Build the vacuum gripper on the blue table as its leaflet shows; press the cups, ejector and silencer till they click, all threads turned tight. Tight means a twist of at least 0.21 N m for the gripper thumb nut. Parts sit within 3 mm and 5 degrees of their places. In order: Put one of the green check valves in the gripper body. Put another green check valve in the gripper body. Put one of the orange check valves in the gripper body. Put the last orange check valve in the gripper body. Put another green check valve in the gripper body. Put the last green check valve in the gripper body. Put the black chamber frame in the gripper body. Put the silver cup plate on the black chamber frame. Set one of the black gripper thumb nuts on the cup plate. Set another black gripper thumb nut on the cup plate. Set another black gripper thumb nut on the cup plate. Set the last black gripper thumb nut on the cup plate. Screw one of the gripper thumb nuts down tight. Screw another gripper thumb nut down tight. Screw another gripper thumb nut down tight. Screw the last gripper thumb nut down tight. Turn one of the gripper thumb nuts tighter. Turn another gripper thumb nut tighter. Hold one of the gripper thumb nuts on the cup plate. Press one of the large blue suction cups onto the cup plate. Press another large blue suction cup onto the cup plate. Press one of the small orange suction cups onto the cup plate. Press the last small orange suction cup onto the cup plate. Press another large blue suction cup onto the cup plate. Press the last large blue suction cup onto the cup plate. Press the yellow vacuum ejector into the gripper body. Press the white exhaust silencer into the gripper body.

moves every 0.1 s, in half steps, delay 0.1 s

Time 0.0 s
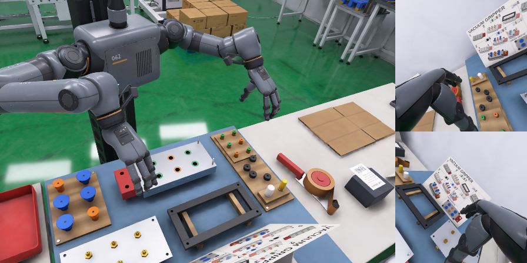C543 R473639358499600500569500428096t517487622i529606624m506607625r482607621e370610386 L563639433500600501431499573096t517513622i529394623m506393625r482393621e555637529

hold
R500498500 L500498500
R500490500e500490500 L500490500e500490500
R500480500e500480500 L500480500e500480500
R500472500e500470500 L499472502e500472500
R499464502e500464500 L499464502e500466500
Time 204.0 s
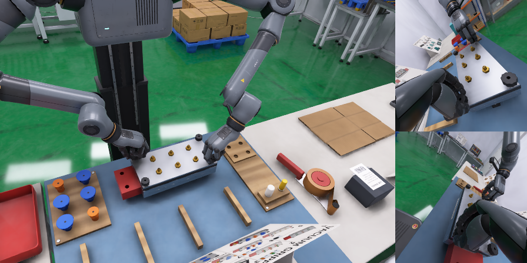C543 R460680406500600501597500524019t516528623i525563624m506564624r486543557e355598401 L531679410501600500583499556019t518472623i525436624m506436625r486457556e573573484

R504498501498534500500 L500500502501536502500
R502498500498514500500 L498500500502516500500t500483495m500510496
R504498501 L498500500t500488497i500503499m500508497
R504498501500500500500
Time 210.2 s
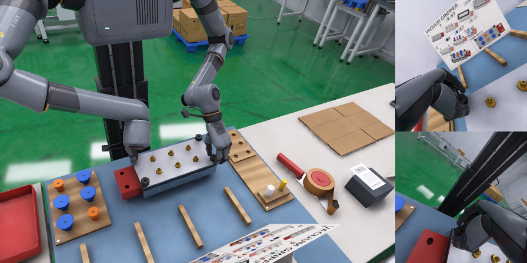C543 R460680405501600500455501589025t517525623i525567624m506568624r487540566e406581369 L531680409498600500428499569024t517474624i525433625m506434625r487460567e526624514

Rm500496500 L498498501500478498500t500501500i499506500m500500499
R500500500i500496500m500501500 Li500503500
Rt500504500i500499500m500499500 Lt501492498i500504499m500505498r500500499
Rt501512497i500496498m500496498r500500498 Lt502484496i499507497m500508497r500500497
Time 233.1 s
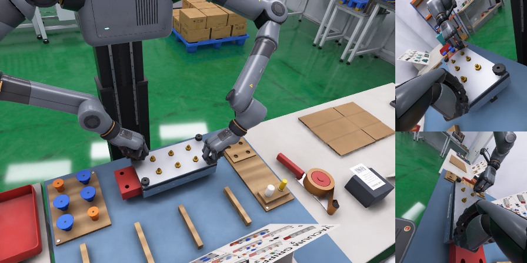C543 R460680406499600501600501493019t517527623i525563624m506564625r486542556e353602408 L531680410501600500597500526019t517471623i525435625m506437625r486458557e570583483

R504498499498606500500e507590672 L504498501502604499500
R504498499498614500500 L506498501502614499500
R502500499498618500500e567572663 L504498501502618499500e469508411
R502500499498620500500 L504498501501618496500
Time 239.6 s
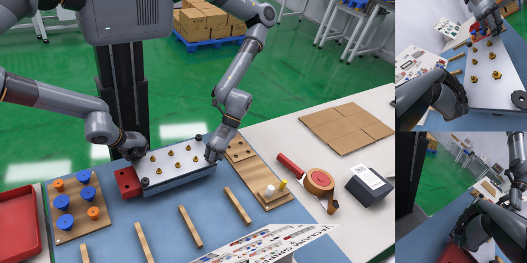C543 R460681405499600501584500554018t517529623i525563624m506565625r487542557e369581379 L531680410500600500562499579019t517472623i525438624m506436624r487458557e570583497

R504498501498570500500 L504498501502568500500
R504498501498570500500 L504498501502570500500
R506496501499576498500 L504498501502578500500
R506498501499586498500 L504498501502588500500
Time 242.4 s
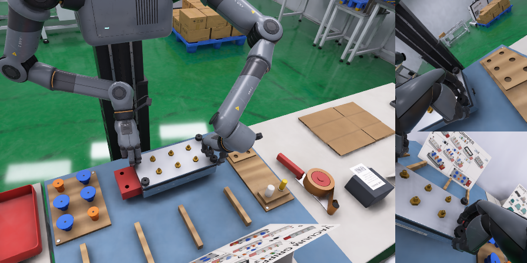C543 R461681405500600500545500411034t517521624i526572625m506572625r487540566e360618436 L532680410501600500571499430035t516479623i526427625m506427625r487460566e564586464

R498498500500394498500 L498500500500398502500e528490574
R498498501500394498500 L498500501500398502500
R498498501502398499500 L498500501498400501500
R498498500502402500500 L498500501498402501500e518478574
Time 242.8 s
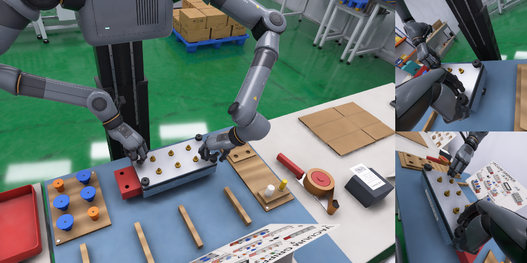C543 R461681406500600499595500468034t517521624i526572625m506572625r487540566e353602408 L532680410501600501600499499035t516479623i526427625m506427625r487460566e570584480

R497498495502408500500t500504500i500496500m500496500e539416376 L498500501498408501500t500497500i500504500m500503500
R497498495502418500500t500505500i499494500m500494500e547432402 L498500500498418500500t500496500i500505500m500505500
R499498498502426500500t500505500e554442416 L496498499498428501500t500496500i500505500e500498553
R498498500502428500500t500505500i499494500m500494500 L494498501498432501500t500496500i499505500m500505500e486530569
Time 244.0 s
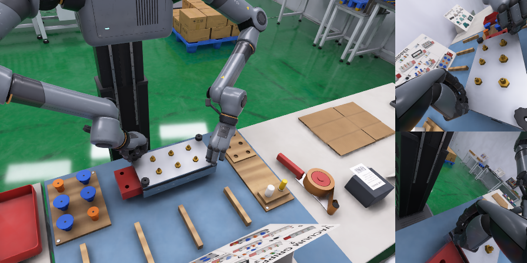C543 R460680405500600500559500581017t517530623i525563624m506564624r487540563e381576372 L531680410499600501532499595017t517471623i525438624m506436625r487460564e562596510

Rt503530487 Lt505464484i498519493m500520491
Rr500500497 Lt504469487i499516494m500517492r500500497
Lt505464484i499518493m500520491r500500497
R500498500 Lt505460480i498521491m500522489
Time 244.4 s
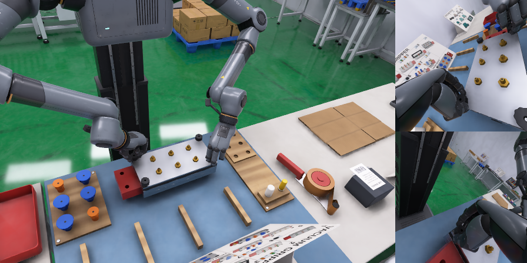C543 R460680405500600500559500581018t517529623i525563624m506564625r487540560e381576372 L531680410499600501532499595018t517471623i525438624m506435625r487460560e562596510

Rr500501498 Lt506457477i498523490m500524488r500499498
Lr500499498
hold
Rr500501499 Lr500499499
L500500498500502500500
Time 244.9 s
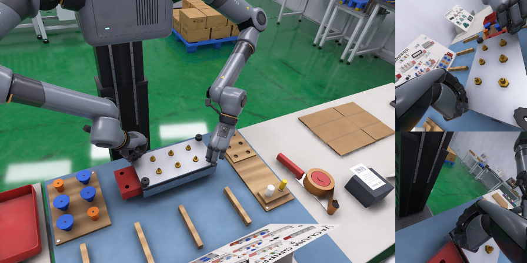C543 R460680405500600500559500581018t517529623i525563624m506564625r487541558e381576372 L531680410499600501532500595017t516470623i525438624m506436625r487459557e562596510

R500498500500524500500 L500500498500524500500
R500498500500554500500e442518530 L500500500500554500500
R502496500500570498500e412548560 L502500500500568498500
R502496500500570498500t505534485i499483494m500482492r500501499 L504500499500568498500e536434418
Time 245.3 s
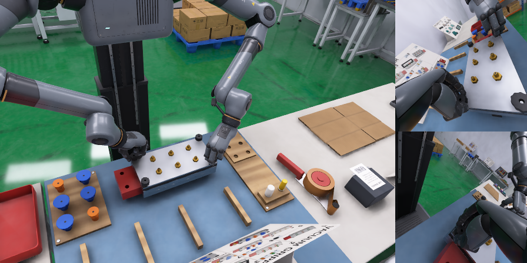C543 R460680405499600500581501558018t516529623i525563624m506564624r487542557e371581378 L531680410500600501560499580017t516471623i525438624m506436625r487458557e569584499

R502496500500570498500t506538481i498481492m500480490 L504500499500568500500
R504496501500574498500t508542479i498478491m500478489 L504500499502572500500
R504496501499580498500t508543477m500477488 L504498499502578500500
R504496501498584500500 L504498499500582500500
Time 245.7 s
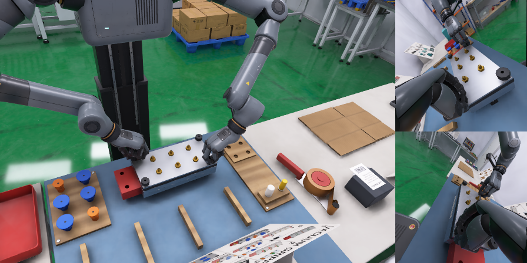C543 R460681406500600501600500507017t515529623i525562624m506564624r486543556e355596400 L531680410501600501592499538017t516470623i525438624m506436625r487458557e571581486

R504496499498590500500 L505498497500588500500
R504496499498592500500 L503498497502590500500
R503496497498594500500 L503498497502592500500
R501496496498578500500 L503498497500576500500e482508436
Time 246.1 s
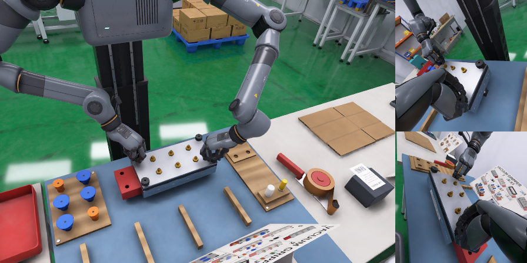C543 R461681406500600501583500444017t514529623i525562624m506564625r486543556e354613433 L532680410500600500597500475017t517470623i525438624m506436625r487458557e568585473

R501496496498542500500 L501498496500540500500
Rt511543477 L500498498
hold
hold
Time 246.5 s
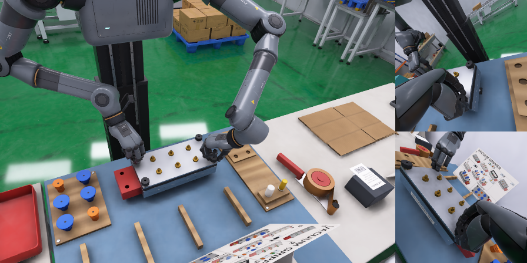C543 R461681406501600500571500430017t514529623i525562624m506564624r486543556e357617442 L532680410500600500591500459016t518470623i525437624m506436625r487458557e566585469

hold
hold
hold
R501496496500548500500t512543477e535524560 L500498498500550498500
R501496496500590500500 L500498498500590498500
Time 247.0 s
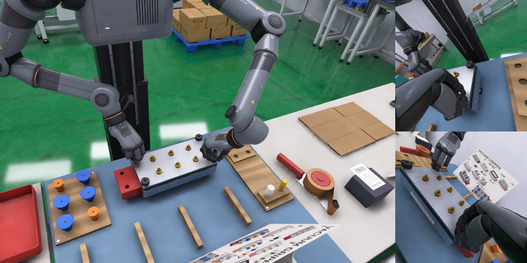C543 R461681406500600500562500421017t515529623i525562624m506564624r486543556e359618447 L532680410500600500585500447016t519469623i525439624m506436625r487458557e565586466

R501496496500568500500 L500498498500568500500
R500496498500526502500 L500498498500528500500t501458478m500523488r500499499
hold
hold
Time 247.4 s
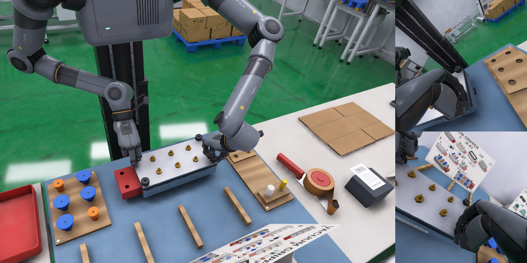C543 R461681406500600500535500406017t516529623i525562624m506563624r486543556e367622458 L532680410500600500565500424015t521469623i525438624m506436625r486457556e563587461

hold
hold
Lt499459478
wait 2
R500496498500548498500e549512538 L499498498500532498500
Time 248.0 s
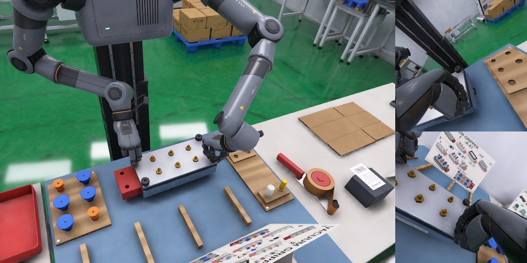C543 R461681406500600500535500406017t516529623i525562624m506563624r486543556e367622457 L532680410500600500565500424015t520469623i525439624m506436625r486457556e563587461

R501496496500588498500 L499498498500560498500
R500496498500566500500 L498498500500548500500
R500496498500526502500 L498498500t499459478
Rt513544476m500478489
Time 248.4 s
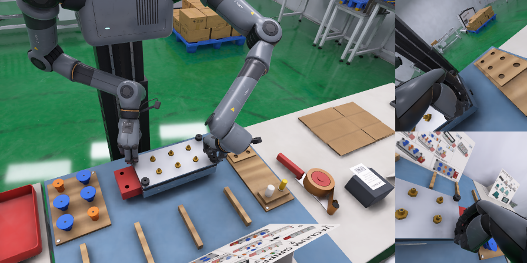C543 R461681406500600500495500400016t514529623i525561624m506564624r486543556e380625467 L532680410500600500541500409015t519469623i525439624m506436625r486457556e561587457

hold
hold
hold
Lt498459478i498521491
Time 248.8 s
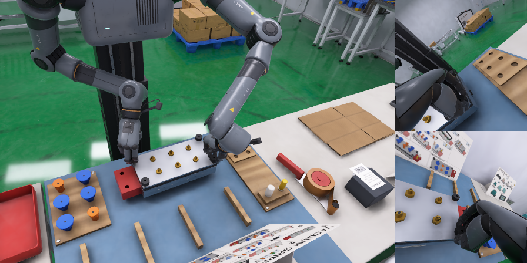C543 R461681406500600500494500400016t515529623i525561624m506564624r486543556e381625467 L532680410500600500541500409015t519469623i525439624m506436625r486457556e561587457

hold
hold
R499496498502550499500e533518471 L496498499500548500500e491492477
R499496498502590499500e567528458 L496498499500588500500
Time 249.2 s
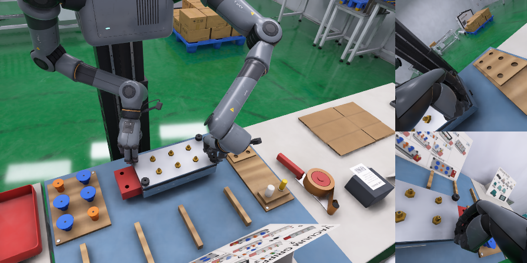C543 R461681406501600500480500402017t515529623i525561624m506564625r486543556e383626465 L533680410500600500529500404015t518469623i525440624m506435625r486457556e560586455

R499496498500568500500 L494498499500566498500
R498496500500528502500 L494498501500528498500
Rt515544476 Lt497459478i498520491m500525487
hold
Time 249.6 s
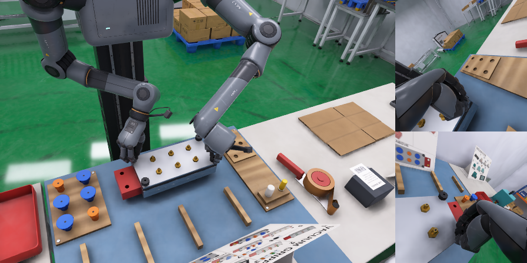C543 R461681405500600500452500412016t513529623i525560624m506564625r486543556e390628462 L533680409500600500502500400015t519469623i525440624m506435625r486457556e558585452

hold
Rt516544475m500477488
hold
hold
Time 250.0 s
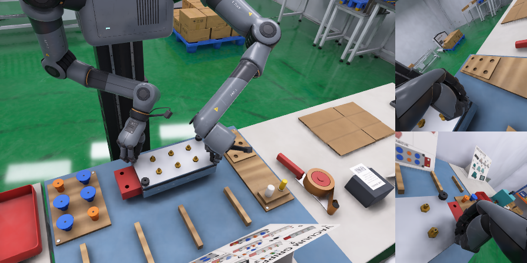C543 R461681405500600500453500412016t514529623i525561624m506564625r486543556e390628462 L533680409500600500502500400015t518469623i525440624m506435625r486457556e558585452

R498496500500522500500e522504503
R498496500500538498500
R498496500500530500500
Rt510541477
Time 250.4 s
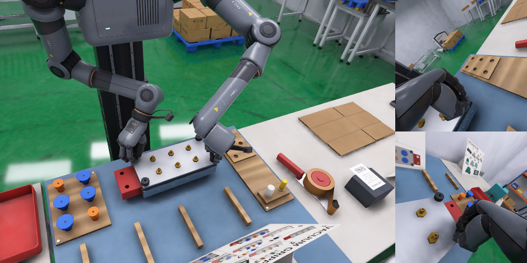C543 R461681404500600499438499422000t529550615i524555622m506562624r486543556e396629463 L533680409500600500502500400015t518469623i525440624m506435625r486457556e558585452

Rt495521488i499482492m500476488
R501496513502500499500 Lt496459478i499519492
Rt494521488i498481492
Rt495523486i498479491m500477488
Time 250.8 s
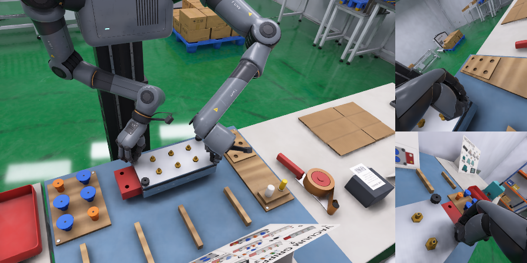C543 R461681403500600499437499423000t529551616i524556623m506559624r486543556e396629463 L533680409501600501502501400015t518469623i525440624m506435625r486457556e559585452

R503498515i498478490
Rt495523485i498476489m500476487
Rt495524485
Rm500475486 L495498503
Rt497523485m500476486 Lt499469487i499515494m500520491
Rt495512493i499484493m500484491r500499502 Lt497489497i500505499m500507498
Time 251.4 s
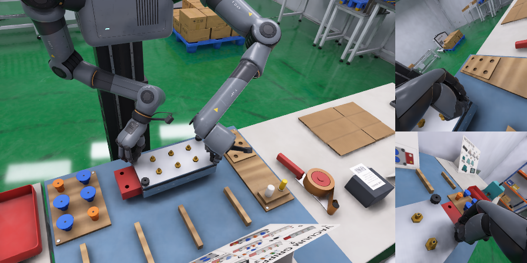C543 R461680403500600499437499423000t529552617i524557625m506558625r486543556e396629463 L533680409501600501502501400015t518469623i525440624m506435625r486457556e559585452

Rt492488503i500502498m500502497r500497506 Lt500501500i500499500m500499500
Rt491470507i501515500m500514499r500499507 L494498501t499501500i500499500
Rt491468507i501515500m500516499r500500507 Lt499501500i500499500m500498500
R501500515t490466508m500515501r500500506 Lt498502499i500499499m500498499
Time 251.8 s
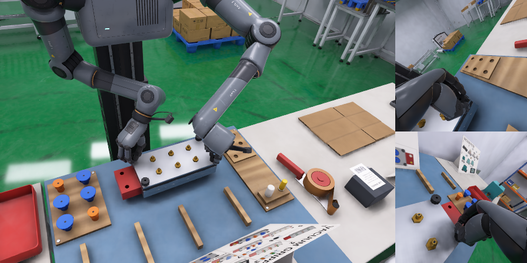C543 R461679403501600498437499423009t527543619i525569624m506569624r487541563e397629464 L532680409501600500500500400021t519472623i525436625m506432626r486457556e558585451

Rt489469505m500506500 L497500503t499506499i500496499m500495499r500501502
Rt489482500m500500501r500499502 Lt498510500i501490500m500491499r500501505
Rt496498500m500498500 Lt498510501i501489501m500494500r500501506
Rt500505500 Lt499505501i501494501m500498500r500501505
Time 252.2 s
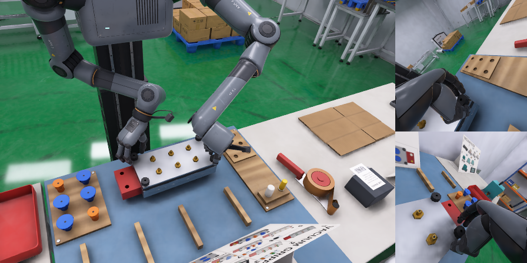C543 R461680405500600499437500422044t514513623i526573625m506574625r487540567e396629464 L532680409501600500500500400037t517480623i526428624m506425625r487458560e558585451

Rt502507500 Lt500500501m500502500r500501505
Lt500498500i500501500r500501504
Lr500501503
Lr500500502
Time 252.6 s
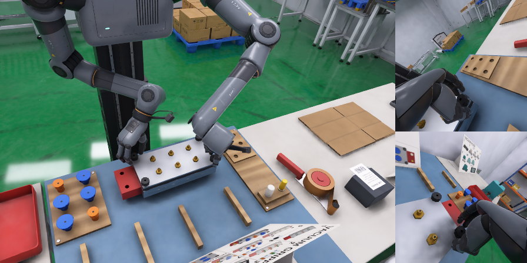C543 R461680405500600500437500422037t516519623i526573625m506574624r487540567e396629464 L532680409500600500500500400038t517480624i526426625m506426624r487460565e558585451

Lr500500501
hold
hold
R500502500
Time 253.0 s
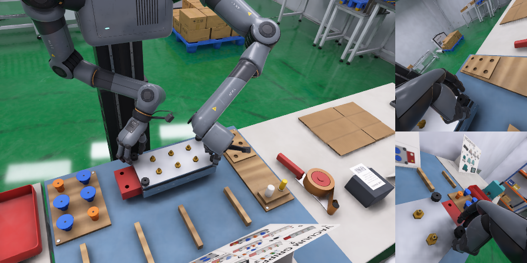C543 R461680405500600500437500422037t516519623i526573625m506574624r487540567e396629464 L532680409501600500500500400037t517480623i526426625m506427624r487460566e558585451

L502500500
hold
hold
hold
R500484500t500498500i500502500m500502500 L500484500t500502500i500498500m500498500
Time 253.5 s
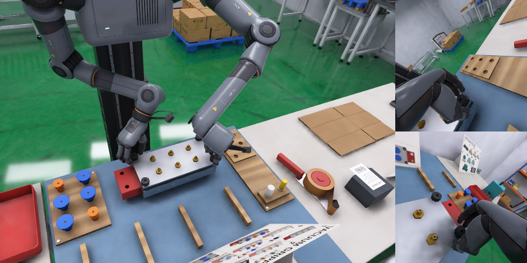C543 R461680405500600500437500422037t516519623i526573625m506574624r487540567e396629464 L532680409501600500500500400037t517480623i526426625m506427624r487460566e558585452

R500472500500498500500 L500470502500498500500
R500470498500488500500i500502500 L497470503498488500500
R501476494500472500500 L496476507500472500500
R505482487500450500500 L491482514500450502500
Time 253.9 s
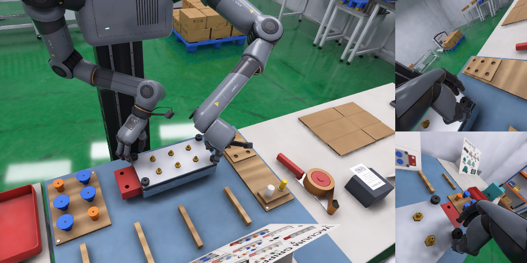C543 R461675405500600500442500418041t516518623i526575625m506576624r487540567e393629463 L532675410501600499506499400041t517482623i526424625m506425625r487460566e561583454

R508486483500430500500e427498452 L487488520500430502500
R510490482500418500500e414492439 L488492524500418500500e527492551
R510494482500412500500e411484430 L488496524500414500500e529490560
R508498481500410500500e413476424 L486498524500412502500e527490570
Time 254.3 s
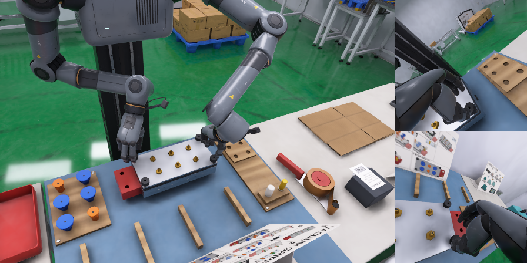C543 R463673401500600500492500400041t516517623i526576625m506576624r487540567e377627451 L529672414501600500556499417041t517482623i526424625m506425625r487460566e567581465

R509498479499408498500e418468413 L486500525500410502500e527488578
R511498480500410498500e426460405 L486500525500410502500e524484582
R511498480500410500500e438450395 L486500525500410502500e519478585
R509500479500410498500e451440384 L488500526500410502500e515474586
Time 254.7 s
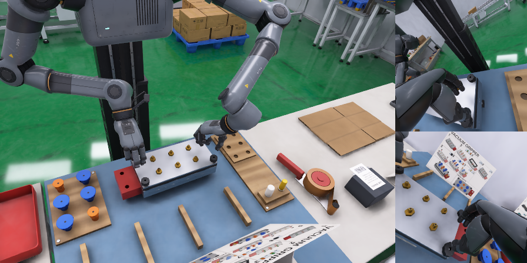C543 R465673397499600500556500417041t516517623i526576625m506576624r487540567e362619431 L526672419502600500595499469041t517482623i526424625m506425625r487460566e572578481

R509500479500410498500e464430373 L488500526500410502500e511470585
R511500480500410498500 L486502524498410501500e506466579
R511500480502410500500 L486502525498412501500e499472574
R507500479502420500500 L486500524498422501500e492490580
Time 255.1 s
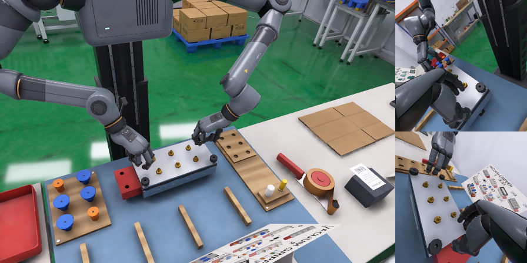C543 R467673393500600499596500471041t516517623i526576625m506576624r487540567e358603403 L524672425501600501594498535041t517482623i526424625m506425625r487460566e573571498

R506498481502432499500 L487498520498432501500e480518588
R506498483502436500500 L487500520498436501500e468538593
R506500483502434500500e557426415 L485500519498434501500e455552598
R506500481502432500500e564434427 L485500519496432499500
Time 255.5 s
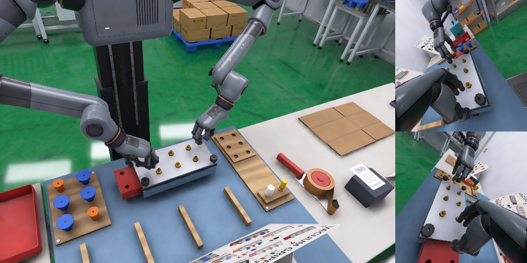C543 R469673389500600499597501523041t516517623i526576625m506576624r487540567e366586383 L521672429500600502564499577041t517482623i526424625m506425625r487460566e567578517

R506500481500428500500e571452441 L487502520496428499500
R509500479500422502500e574476456 L489506522498422500500
R510498482501418502500 L493508521499426498500
R512496482502414500500 L494510519499436498500
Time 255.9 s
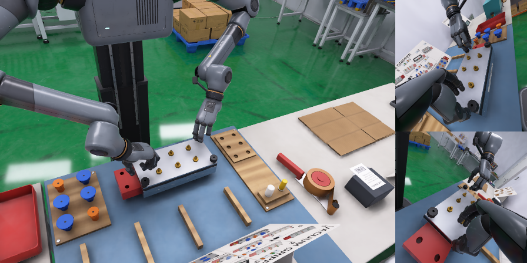C543 R470673385500600499571501570041t516517623i526576625m506576624r487540567e381580373 L518673433498600501516500599041t517482623i526424625m506425625r487460566e546595538

R512500482502410500500 L494518515500452498500
R513504478501410502500 L498528508500474498500
R513506480501418504500 L501530502500490498500
R512508484501432502500e579506496 L502524500
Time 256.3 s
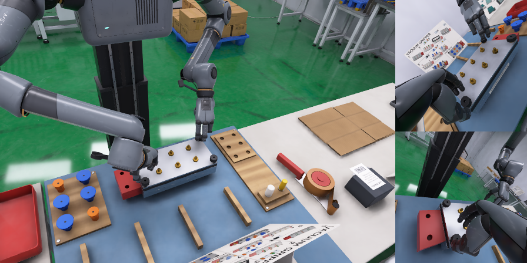C543 R472673381501600500514500599041t516517623i526576625m506576624r487540567e399584371 L517677435499600500487500599041t517482623i526424625m506425625r487460566e531603543

R509514490500452502500 L500514500
R503524495498474501500 L498506500
R500526500
R498520501 L498500501
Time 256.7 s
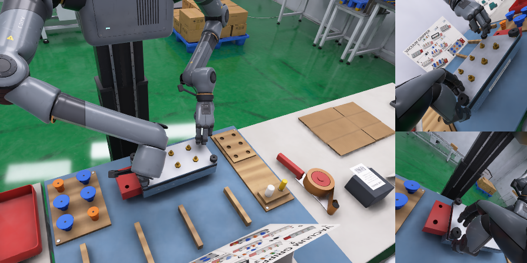C543 R474677379500600500484500599041t516517623i526576625m506576624r487540567e407586371 L518680435499600500486500599041t517482623i526424625m506425625r487460566e530604543

R500512500500500500500
R500508500
hold
L500500500
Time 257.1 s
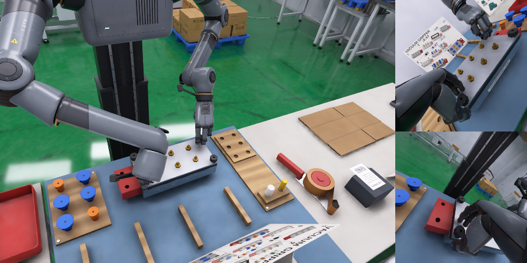C543 R474680379500600500484500599041t516517623i526576625m506576624r487540567e408587372 L518680435500600500487500599041t517482623i526424625m506425625r487460566e530604543

R500500500
hold
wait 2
R500500500t500505500i500495500m500495500 Lt500495500i499505500m500505500
R498500500500502500500
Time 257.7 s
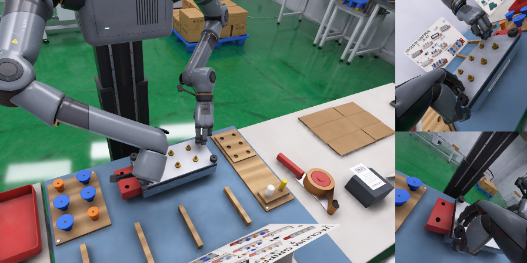C543 R474680379500600500484500599041t516518623i526575625m506576624r487540567e408587372 L518680435500600500487499599041t517482623i526424625m506425625r487460566e530604543

Rt500505500m500495500 L498500500t500495500i499506500m500505500
R500500500500502500500t500504500i500495500m500495500 Lt500496500i499506500m500505500
Rt500504500i500495500m500495500 Lt500496500i499506500m500505500
Rm500495500 Li499506500m500505500
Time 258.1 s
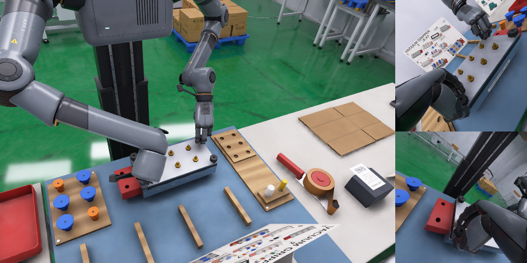C543 R474680379500600500485500599029t516523623i526569625m506569624r487540567e408587372 L517680435500600500487500599028t517476623i525432625m506431625r487460566e530604543

Rt500504500i500495500m500495500 Lt500496500i499506500m500505500
Rt500504500i500495500m500500499 Lt500496500i500501499m500505500
Rt500504500i500495500m500501500 Lt500499500i500503499m500501500
Rt501507498i500496498m500495498r500500499 Lt502483495i499511496m500508496r500500499
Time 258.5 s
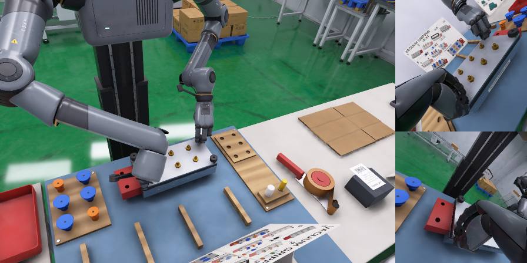C543 R474680379500600500485500599022t516527624i525565625m506566624r487540567e408587372 L517680435500600500487500599022t517474624i525435625m506435625r487460566e530604543

Rt503524492i499488496m500486496r500500497 Lt504467487i498520493m500516492r500500497
Rt503528490i499486495m500485495
Rt503529489i499484495m500485494r500500497 Lt504467486i498519493m500516492r500500497
Rt504530487i499483494m500484493r500500497 Lr500500497
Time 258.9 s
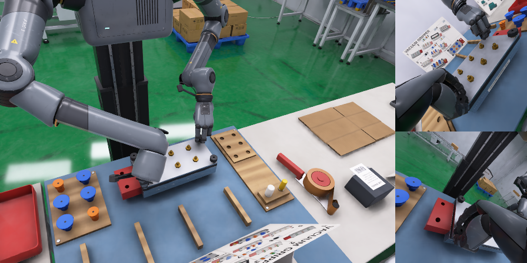C543 R474680379500600500485500599018t517529623i525564624m506565624r487540564e408587372 L517680435500600500487500599018t517471623i525436624m506436624r487460564e530604543

Rr500500497 Lt504470488i499518494m500515493
R500500500r500500497 Lr500500497
R500500500500520500500r500500497 L500500500500516500500
R500500500500562500500 L498500500500552500500r500500497
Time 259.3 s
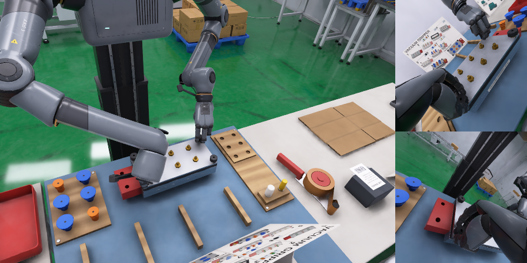C543 R474680379500600500487500599018t517529623i525564624m506565624r487540561e406587372 L517680435499600500488500599018t517471623i525436625m506436624r487459560e532603542

R500500502500594500500r500501497e420492500 L498500500500582500500t504468486i498519493m500516493
R500500500500604500500t504532486i499483493m500483492 L500500502500592500500r500499498
R500500500500602498500t505536483i498481492m500481491 L502500500502586500500e618412398
R500502500500592498500t505540480i498479491m500479490r500501499 L502500500502578500500t505463483i498520492m500518492r500499499e581430406
